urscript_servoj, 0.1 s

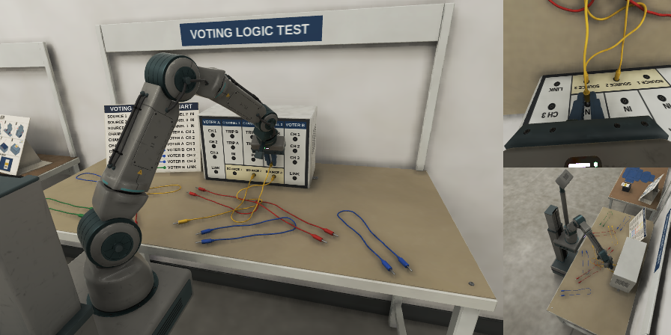R joints 35 27 9 97 20 32 -43, 630 -239 115, 50 2 -86, -2 100 1, 10. Torso joints 454. Base. Camera -413 -493 544, 88 28 -39, 29 -96 -4
servoj([0.6103, 0.4683, 0.1620, 1.6860, 0.3467, 0.5515, -0.7589])
rq_move(231)
set_torso([0.454])
set_base([0.000, 0.000, 0.0000])

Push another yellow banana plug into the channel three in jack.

servoj([0.5902, 0.4914, 0.1525, 1.6495, 0.3355, 0.5588, -0.7372])
rq_move(254)
